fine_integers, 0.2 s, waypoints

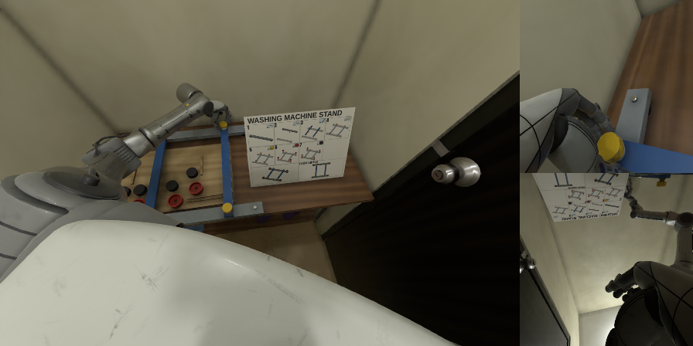R 80 -290 192, 44 -35 82, 52 85 9, 104, tips 9 -10 133, 25 112 135, 7 113 135, -11 113 131. L 672 452 80, -2 0 -100, -96 28 2, 38, tips 14 -23 134, 26 -77 136, 7 -78 135, -11 -43 71. Base. Camera 114 28 717, 49 20 -85, 38 -93 0
7982,-28966,19234,2443,5580,-5007,10370,875,-1006,13304,2488,11235,13488,650,11276,13531,-1136,11319,13131,67234,45217,7996,18713,-25037,-193,3811,1412,-2334,13377,2593,-7739,13580,717,-7790,13546,-1074,-4341,7102,0,0,0

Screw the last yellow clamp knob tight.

7999,-28995,19224,2450,5580,-5004,10370,877,-993,13309,2491,11221,13493,655,11266,13535,-1140,11305,13136,67379,45023,8023,24315,-19858,-116,3831,1458,-2314,13382,2581,-7783,13576,717,-7792,13548,-1071,-4388,7113,0,0,0
